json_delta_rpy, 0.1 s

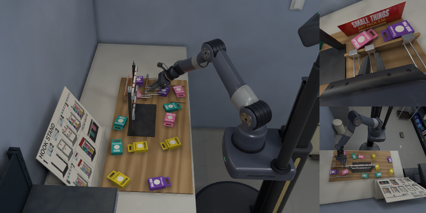R 548 -461 47, 73 0 -69, 0 -100 0, 19. Base. Camera 498 1147 1277, 0 -76 -65, -100 -2 3

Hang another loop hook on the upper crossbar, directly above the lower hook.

{"arm": {"position": {"x": -0.2, "y": 0.0, "z": 1.0}, "grip": 0.00}}
